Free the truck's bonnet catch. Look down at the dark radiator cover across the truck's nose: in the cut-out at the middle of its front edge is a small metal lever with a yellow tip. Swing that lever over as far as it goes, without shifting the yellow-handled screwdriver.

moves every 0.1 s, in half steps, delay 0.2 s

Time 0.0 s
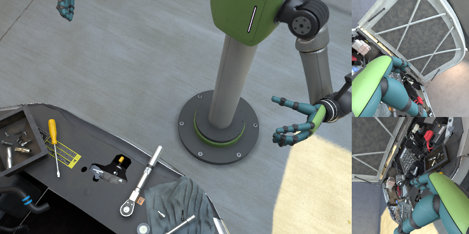C563 R425686439556498417423535447096t515488623i521606624m504606625r487607622l472604602e444712566 L562691348401494514512527595096t515512623i521394624m504394625r487393622l472396602e635777398

hold
Lt507496501i500497499m500499500
Lt537474501i501491496m500491499r500496499
Lt558443487i503475486m500478495r499487495l497496497
Lt550418467i505470479m500461483r497472485l494491493
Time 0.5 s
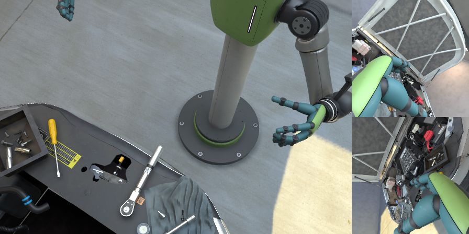C563 R425686439556498417423535447096t515488623i521606624m504606625r487607622l472604602e444712566 L562691348401494514512527595096t520509624i521393624m504393625r487393622l472396602e635777398

Lt510412453i505473478m500465479r496470480l490484486
Lt485439464i503484485r496479484l491484485
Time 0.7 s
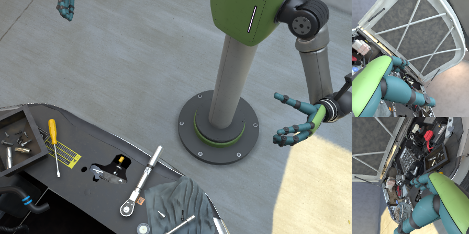C563 R425686439556498417423535447096t515488623i521606624m504606625r487607622l472604602e444712566 L562691348401494514512527595082t565475619i523378617m504377623r487384619l471395602e635777398

Li501495494m501491491l494492492
Lt488491496i499500500m500499499r499498498
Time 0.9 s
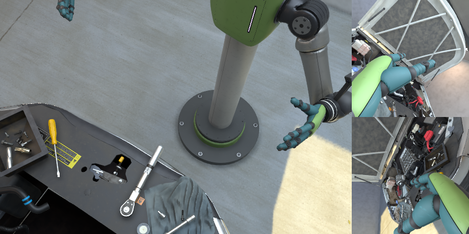C563 R425686439556498417423535447096t515488623i521606624m504606625r487607622l472604602e444712566 L562691348401494514512527595037t571408580i526361603m504350605r483360602l463383592e635777398

Lt495506506i493526520m500520515r500511509l499501501
Lt492521512i490559528m499575520r502550521l502523512
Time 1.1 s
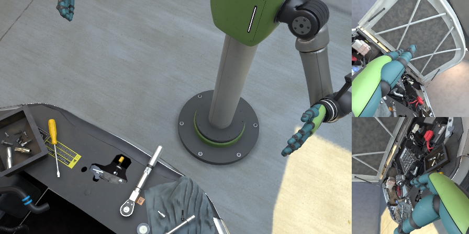C563 R425686439556498417423535447096t515488623i521606624m504606625r487607622l472604602e444712566 L562691348401494514512527595032t562400576i527360601m504347603r483358600l461381590e635777398

Lt483535511i492580520m501601485r506590499l511562506
Lt471544500i497562506m503580455r507585459l515575477
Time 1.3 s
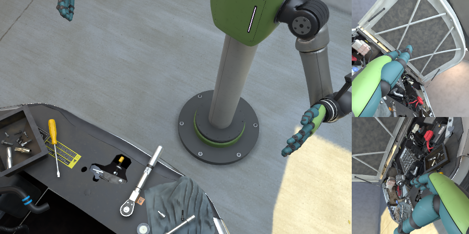C563 R425686439556498417423535447096t515488623i521606624m504606625r487607622l472604602e444712566 L562691348401494514512527595021t557402581i522373613m504361614r483365606l461383592e635777398

Lt473535493m502534454r505549450l511551457
Lt482522494r502512468l507517464
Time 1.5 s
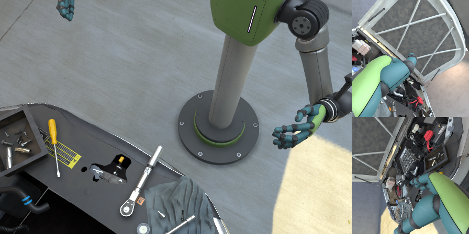C563 R425686439556498417423535447096t515488623i521606624m504606625r487607622l472604602e444712566 L562691348401494514512527595000t546425588i516428629m505440609r487433614l469428604e635777398

Lt490511497m500501494l503501485
Lt496503497i500503499r500500495l501500495
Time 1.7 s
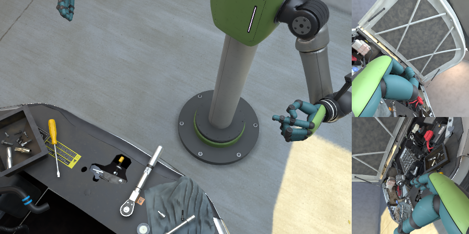C563 R425686439556498417423535447096t515488623i521606624m504606625r487607622l472604602e444712566 L562691348401494514512527595000t529449584i516445626m506456578r490460574l476461569e635777398

L484504499496500495500t497502498i501506498
L462512499490502487500
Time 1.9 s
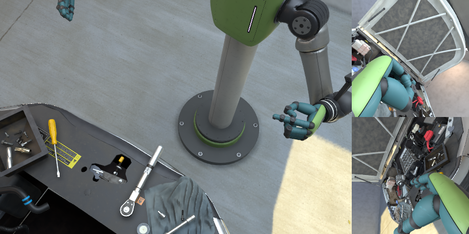C563 R425686439556498417423535447096t515488623i521606624m504606625r487607622l472604602e444712566 L562691348401494514512527595000t523454582i517447626m506456575r490460570l477461561e635777398

L436520498484502479500t499501500r500500499
L416528499481502475500i500502500
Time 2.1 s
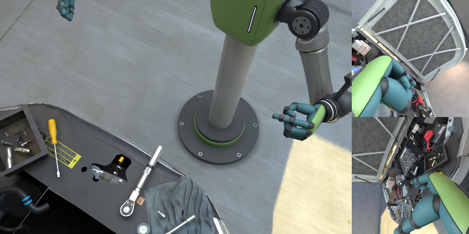C563 R425686439556498417423535447096t515488623i521606624m504606625r487607622l472604602e444712566 L558692348401498515514530594000t521455580i517451625m506457575r490460567l477461560e635776397

L407532500479502473500i500500501
L404536500481502472500
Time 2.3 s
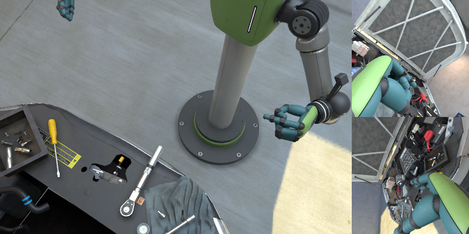C563 R425686439556498417423535447096t515488623i521606624m504606625r487607622l472604602e444712566 L552695348401506515516534593000t521456580i517452624m506457575r490460566l478461559e634773394

L406538499481502472500
L406538499479502473500i500501500
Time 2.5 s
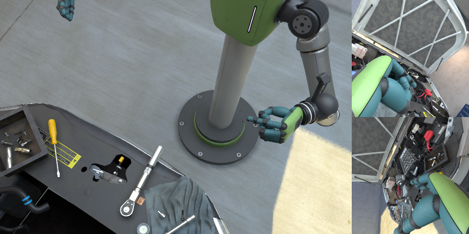C563 R425686439556498417423535447096t515488623i521606624m504606625r487607622l472604602e444712566 L539700348403520515523540589000t521456580i517453624m506457575r490460566l478461559e632770389

L407540500479502473500i500500501
L407542500479500473500i500501500
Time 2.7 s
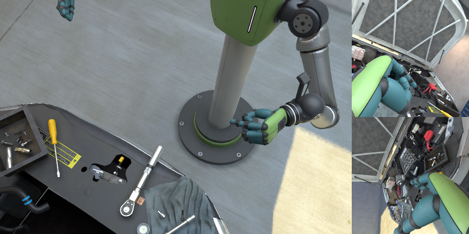C563 R425686439556498417423535447096t515488623i521606624m504606625r487607622l472604602e444712566 L531704348405529515527543586000t521456580i517452624m506457575r490460566l478461559e629768385

L407544500479500473500i499500500
L407544500479502473500i500499500
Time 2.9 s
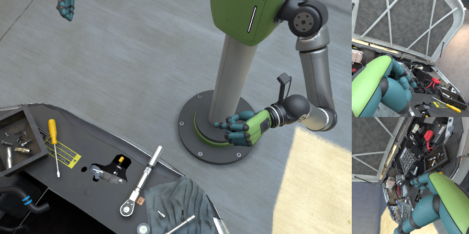C563 R425686439556498417423535447096t515488623i521606624m504606625r487607622l472604602e444712566 L521708348409539513532546583000t521456580i517452625m506457575r490460566l478461559e623766382

L407546500480502470500
L410546501481502472500
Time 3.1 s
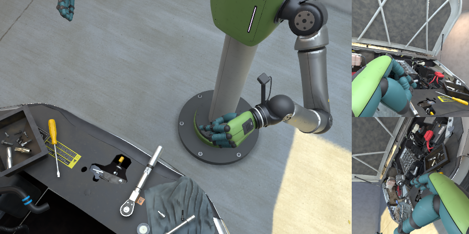C563 R425686439556498417423535447096t515488623i521606624m504606625r487607622l472604602e444712566 L509715347415552509539550578000t521456580i517453624m506457575r490460566l478461559e617764379

L408548502479502473500
L410550501479502473500i499498501
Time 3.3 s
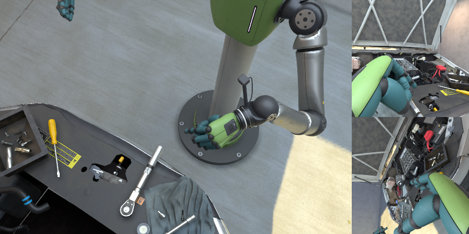C563 R425686439556498417423535447096t515488623i521606624m504606625r487607622l472604602e444712566 L499721347421561506545551573000t521456580i518454624m506457575r490460566l478461559e610762376

L410552501478502471500
L410554501479502473500
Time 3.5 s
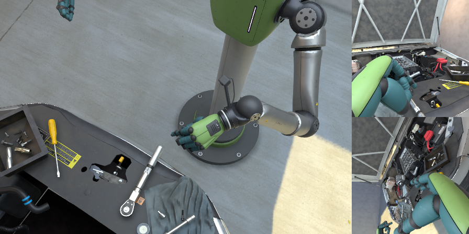C563 R425686439556498417423535447096t515488623i521606624m504606625r487607622l472604602e444712566 L492725347426567503549552570000t521456580i518454624m506457575r490460566l478461559e602760375

L414556503479502473500
L413560501479502473500
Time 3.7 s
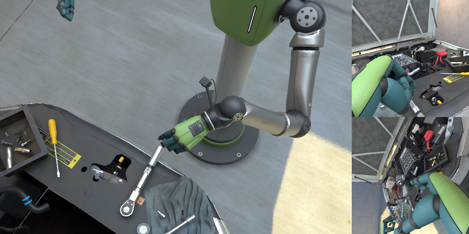C563 R425686439556498417423535447096t515488623i521606624m504606625r487607622l472604602e444712566 L482731347434575498556551565000t521456580i517453624m506457575r490460566l478461559e594758375

L416560501479502473500
L418562502479502473500
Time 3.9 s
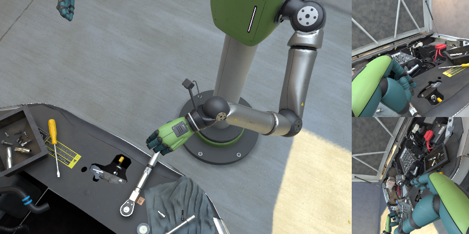C563 R425686439556498417423535447096t515488623i521606624m504606625r487607622l472604602e444712566 L473738347442581493562550561000t521456580i517452624m506457575r490460566l478461559e586756375

L427562503482500476500
L434560503484500479500
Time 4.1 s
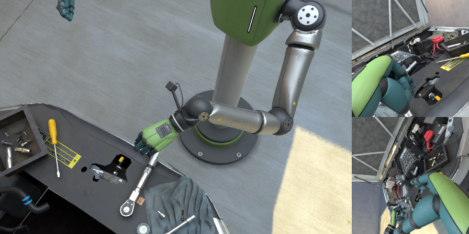C563 R425686439556498417423535447096t515488623i521606624m504606625r487607622l472604602e444712566 L464744347450586487567548556000t521456580i517452624m506457575r490460566l478461559e578754376

L448552502488502484500
L460542500492502489500
